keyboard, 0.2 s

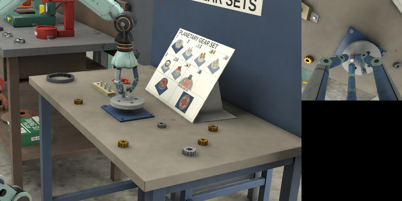R -74 539 1734, 1 100 0, 53 0 -85, 20, tips 0 -18 147, 16 9 146, -16 9 146. Base. Camera 619, 2 32 95, 100 -5 0

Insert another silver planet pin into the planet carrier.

> a7 r29 w16 z2
